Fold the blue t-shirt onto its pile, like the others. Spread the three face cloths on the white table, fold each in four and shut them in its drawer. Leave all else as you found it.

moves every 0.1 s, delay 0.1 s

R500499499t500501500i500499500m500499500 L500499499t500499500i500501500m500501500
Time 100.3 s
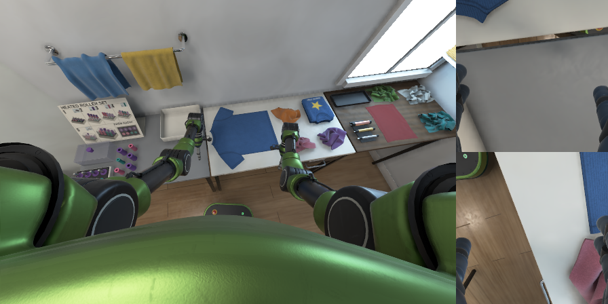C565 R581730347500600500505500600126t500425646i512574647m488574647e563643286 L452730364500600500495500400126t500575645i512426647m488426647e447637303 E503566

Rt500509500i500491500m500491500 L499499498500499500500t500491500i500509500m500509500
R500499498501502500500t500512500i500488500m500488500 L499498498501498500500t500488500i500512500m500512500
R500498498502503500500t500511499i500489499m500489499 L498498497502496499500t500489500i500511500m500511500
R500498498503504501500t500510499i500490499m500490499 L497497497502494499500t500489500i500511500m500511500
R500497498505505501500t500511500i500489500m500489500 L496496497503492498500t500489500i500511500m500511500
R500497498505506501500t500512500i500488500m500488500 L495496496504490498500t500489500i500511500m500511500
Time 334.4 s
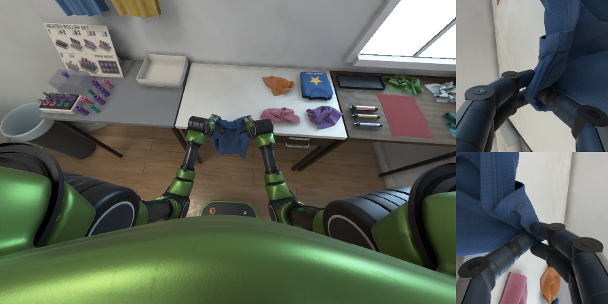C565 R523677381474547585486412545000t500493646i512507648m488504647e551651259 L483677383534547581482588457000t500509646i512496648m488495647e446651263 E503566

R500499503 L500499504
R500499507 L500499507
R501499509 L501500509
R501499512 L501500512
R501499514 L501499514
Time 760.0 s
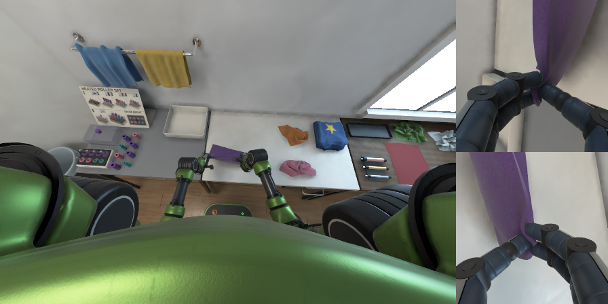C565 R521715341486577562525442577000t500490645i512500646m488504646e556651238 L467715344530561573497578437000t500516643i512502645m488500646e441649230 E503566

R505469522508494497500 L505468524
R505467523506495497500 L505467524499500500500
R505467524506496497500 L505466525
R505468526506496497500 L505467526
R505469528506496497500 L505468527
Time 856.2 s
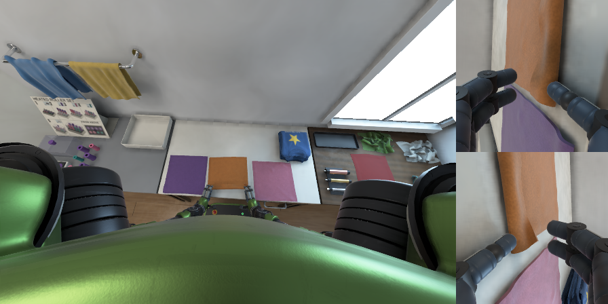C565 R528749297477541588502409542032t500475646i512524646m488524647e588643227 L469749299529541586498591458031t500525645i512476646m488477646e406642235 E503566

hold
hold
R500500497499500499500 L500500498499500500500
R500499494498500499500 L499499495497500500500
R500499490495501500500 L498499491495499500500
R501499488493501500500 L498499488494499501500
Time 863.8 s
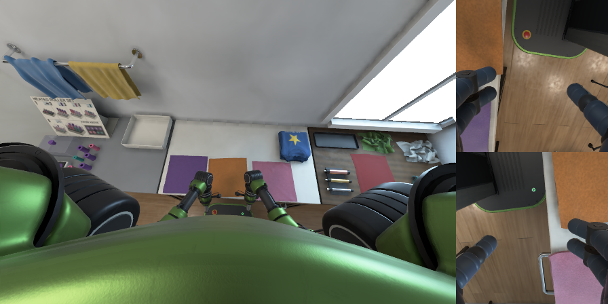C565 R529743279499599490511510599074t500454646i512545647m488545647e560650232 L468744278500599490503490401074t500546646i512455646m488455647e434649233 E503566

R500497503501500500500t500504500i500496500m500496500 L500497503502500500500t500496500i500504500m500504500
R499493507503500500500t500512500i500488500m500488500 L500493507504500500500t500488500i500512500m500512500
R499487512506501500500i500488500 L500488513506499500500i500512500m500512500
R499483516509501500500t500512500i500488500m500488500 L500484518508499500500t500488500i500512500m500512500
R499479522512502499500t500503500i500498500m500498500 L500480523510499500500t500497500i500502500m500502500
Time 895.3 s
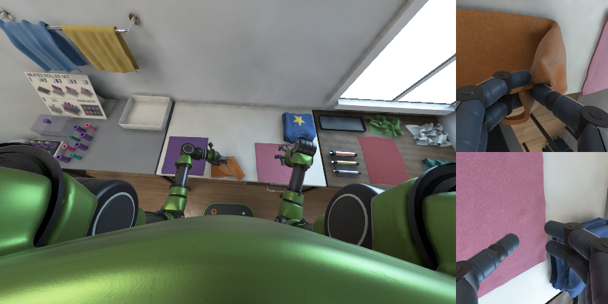C565 R576701341494581559504442581026t500478646i512521647m488521647e551652241 L489714333551586501586449503000t500506642i512490645m488492644e443652248 E503566

L487505504500503497500
L486506503500503496500
L486507502500503496500
L486507502500502497500
L486508500500502497500
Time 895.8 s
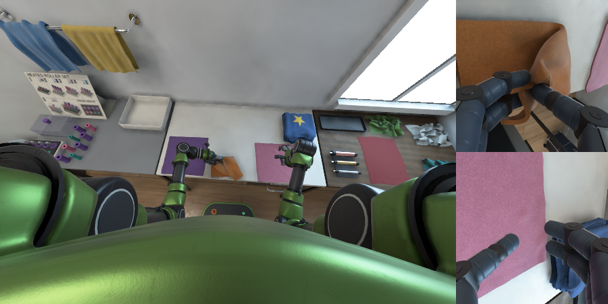C565 R576701341494581559504442581026t500478646i512521647m488521647e551652241 L484717334556583499583444499000t500506642i512490645m488492644e443652253 E503566

L486509500500502497500
L487510500500503497500
L488510500500502497500
L489509499
L490509498500501498500
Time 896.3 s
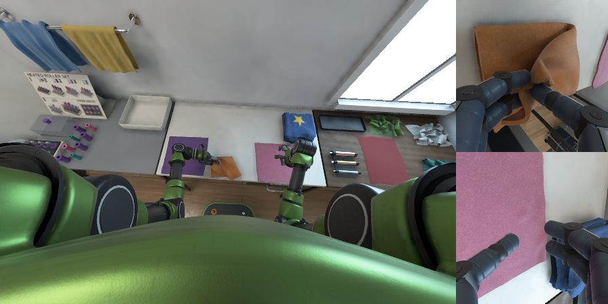C565 R576701341494581559504442581026t500478646i512521647m488521647e552652241 L478721335560580497580440497000t500506642i512490645m488492644e442652259 E503566

L492507498
L494505498
L497503499500500500500
hold
hold
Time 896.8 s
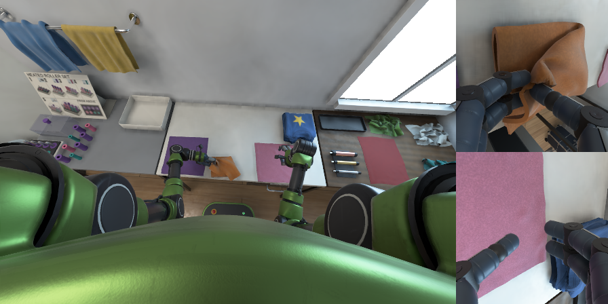C565 R576701341494581559504442581026t500478646i512521647m488521647e552652241 L475724334561579497579439496000t500506642i512490645m488492644e442651261 E503566

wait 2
Lt500491496i500510496m500507497
Lt500505501i500498500m500496501
Lt500515503i500490501m500488502
Lt500516503i500489501m500487502
Lt500513503i500490501
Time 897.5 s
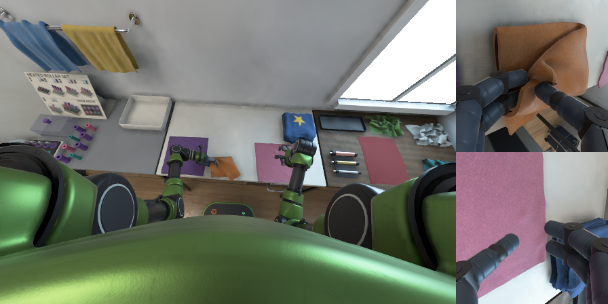C565 R576701341494581559504442581026t500478646i512521647m488521647e552652241 L475724334561579497579439496012t500515644i512485646m488486646e442651262 E503566

Lt500505501i500496500
Lt500501500i500499500m500499500
Lt500499500
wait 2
L499499499
L498499499
L496499499
L495499499500501501500
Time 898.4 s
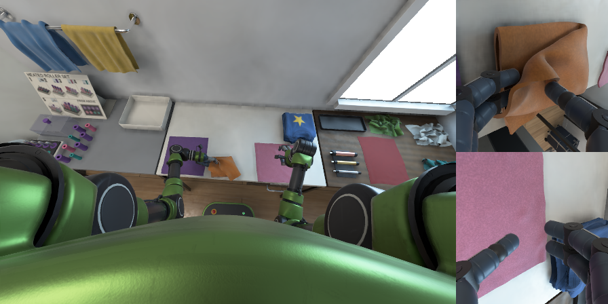C565 R576701341494581559504442581026t500478646i512521647m488521647e552652241 L474724334561579497579439496026t500522646i512479646m488479646e442651262 E503566

L493499499500501502500
L492499500500501502500
L492499499500501502500
L491499499500501503500
L491499498500501503500
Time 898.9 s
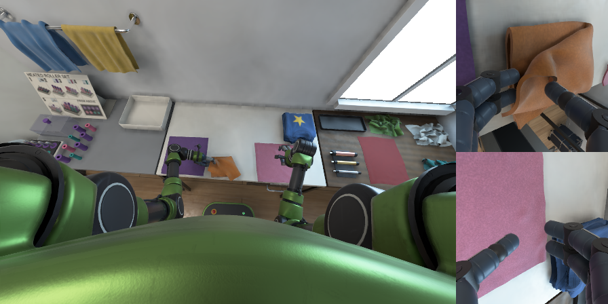C565 R576701341494581559504442581026t500478646i512521647m488521647e552652241 L471724334559581496580441495026t500522646i512479646m488479646e441651262 E503566

L491498499501501503500
L492498499501501503500
L493498498501502504500
L494496497502504505500
L494494498504506505500
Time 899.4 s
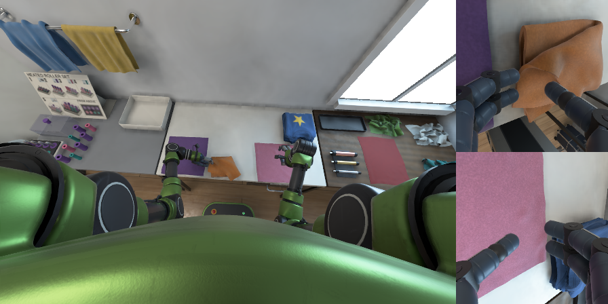C565 R576701341494581559504442581026t500478646i512521647m488521647e552652241 L467724334555584496583445493026t500522646i512479646m488479646e441651261 E503566

L495490498506507506500
L495487497507508506500
L496485496507509507500
L496484495507509507500
L497483495506509507500
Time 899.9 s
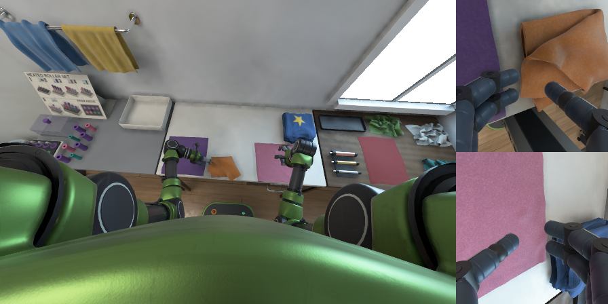C565 R576701341494581559504442581026t500478646i512521647m488521647e552652241 L465719333545589498587455478026t500522646i512479646m488479646e442652258 E503566

L498483495507509506500
L499485494507510507500
L500488494508511507500
L500489494510513508500
L501490493511514508500
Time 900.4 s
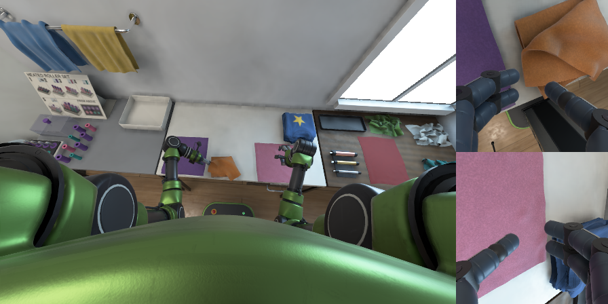C565 R576701341494581559504442581026t500478646i512521647m488521647e552652241 L464712331535594502586469460026t500522646i512479646m488479646e443652253 E503566

L500490492511515508500
L501491491511516508500
L500491491511516508500
L501491491511515509500
L500492490511515508500
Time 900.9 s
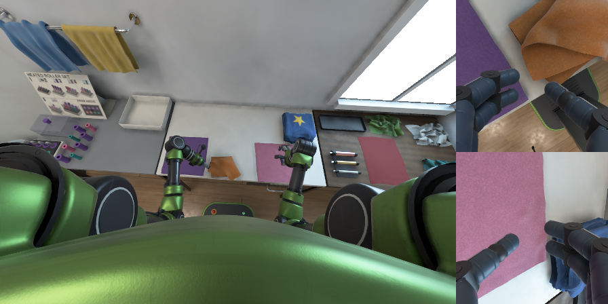C565 R576701341494581559504442581026t500478646i512521647m488521647e552652241 L464708328524596512576489436026t500522646i512479646m488479646e444652247 E503566

L500493490510514508500
L500495490509513507500
L500495491508511506500
L500496492507510505500
L500497494506508504500
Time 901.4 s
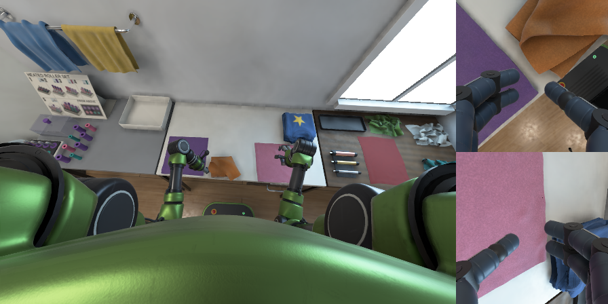C565 R576701341494581559504442581026t500478646i512521647m488521647e551652241 L464706324517596523561508421026t500522646i512479646m488479646e443651240 E503566

L500498495504506504500
L500498496503504503500
hold
hold
L500500498
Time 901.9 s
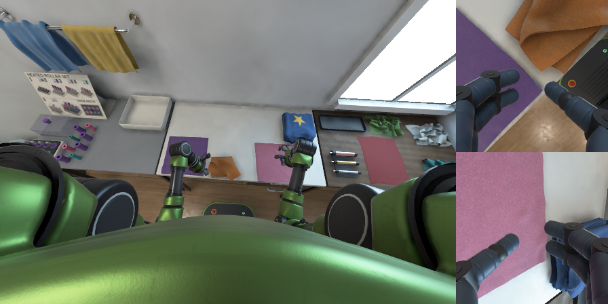C565 R576701341494581559504442581026t500478646i512521647m488521647e552652241 L464705323514595527555515418026t500522646i512479646m488479646e443650236 E503566

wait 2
L502500498501502500500
L503500497502504501500
L506500496504506502500
L509500495505508503500
L512501494507510504500
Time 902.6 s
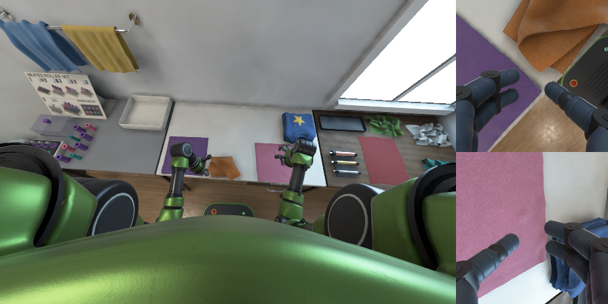C565 R576701341494581559504442581026t500478646i512521647m488521647e552652241 L465705322514595528551517416026t500522646i512479646m488479646e442650235 E503566

L516503492508512505500
L518504491508513505500
L520505490508514505500
L521506491508514505500
L522507490508513505500
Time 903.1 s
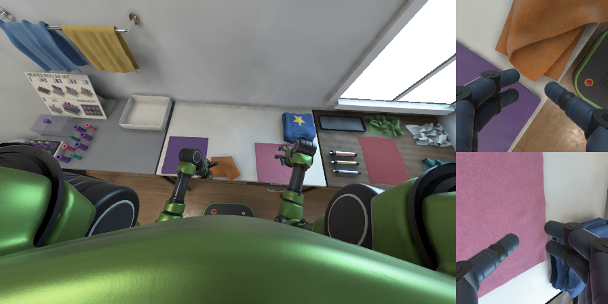C565 R576701341494581559504442581026t500478646i512521647m488521647e552652241 L472707319513592536533531411026t500522646i512479646m488479646e438649231 E503566

L523508490508513505500
L525508489508513505500
L527511489507513506500
L528514488506512507500
L531518488506512508500
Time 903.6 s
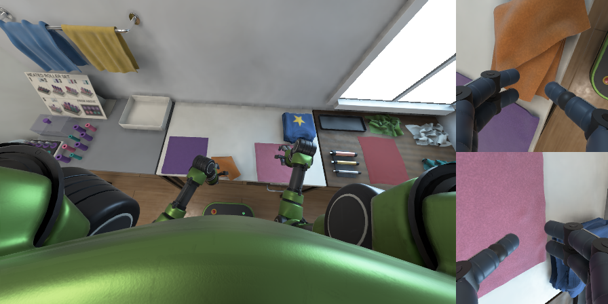C565 R576701341494581559504442581026t500478646i512521647m488521647e552652241 L483710315513588545511544411026t500522646i512479646m488479646e431649231 E503566

L532521488506512508500
L532521489505511508500
L528520489504509507500
L523516491503507505500
L516512493502505503500
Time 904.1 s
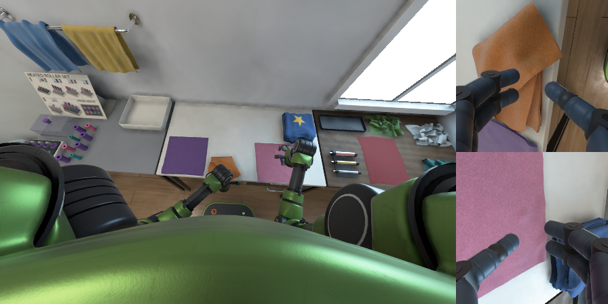C565 R576701341494581559504442581026t500478646i512521647m488521647e552652241 L497720310510586550490551415026t500522646i512479646m488479646e430650241 E503566

L509506496
hold
hold
hold
L500502499502500500500
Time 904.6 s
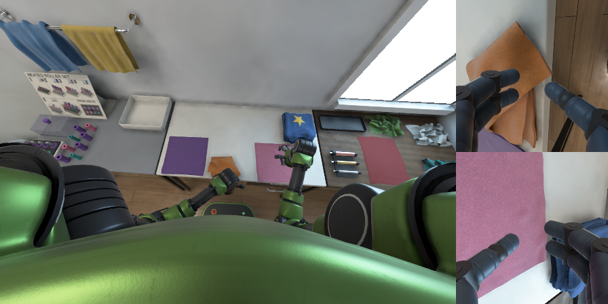C565 R576701341494581559504442581026t500478646i512521647m488521647e551652241 L501723309510585551484552416026t500522646i512479646m488479646e431651244 E503566

L501505499504499500500
L502509499506498499500
L503511499508497499500
L503513498509496499500
L503513498510496498500
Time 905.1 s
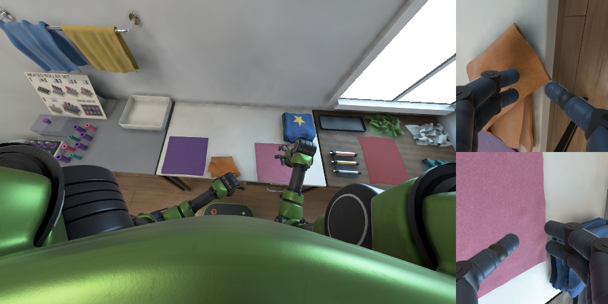C565 R576701341494581559504442581026t500478646i512521647m488521647e551652241 L502726309509581559487559420026t500522646i512479646m488479646e430651244 E503566

L502513498510496498500
L501512498510497498500
L501511498507498499500
L500510499504499499500
L500510500
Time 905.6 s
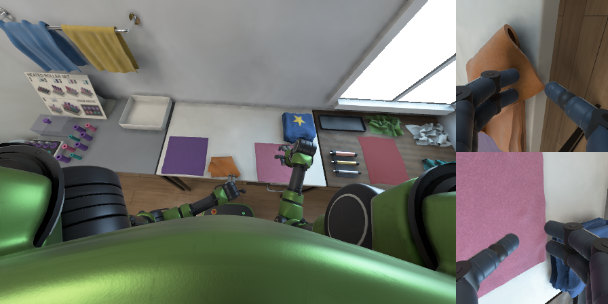C565 R576701341494581559504442581026t500478646i512521647m488521647e551652241 L503732309507572569492570429026t500522646i512479646m488479646e429650245 E503566

L500509502
L500507502
L500504501
Lm500502500
Lm500503500
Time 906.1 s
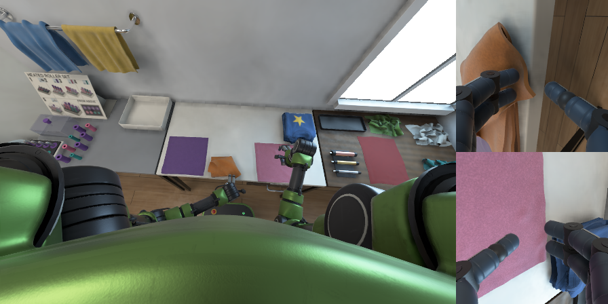C565 R576701341494581559504441581026t500478646i512521647m488521647e551652242 L503735310507571570493571430027t500522646i512478647m488477647e430651246 E503566

Li500501500m500504500
hold
Lm500505500
Lm500506500
L499502499i500502500
L499502498m500506499
L499502496m500507499
L499502494m500507498
L499502493m500507498
